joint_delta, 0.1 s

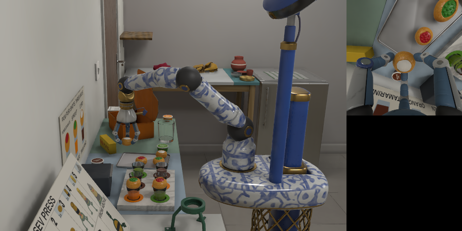R joints -29 45 -65 90 42 73 -133, 544 -105 108, 1 0 -100, 0 100 0, 47, tips 0 -32 147, 26 16 147, -27 16 146. Torso joints 573. Base. Camera 418 1578 747, -5 -95 -30, -100 4 1

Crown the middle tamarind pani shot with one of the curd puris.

R414470475525478509559485t500503499i497497499m502499499
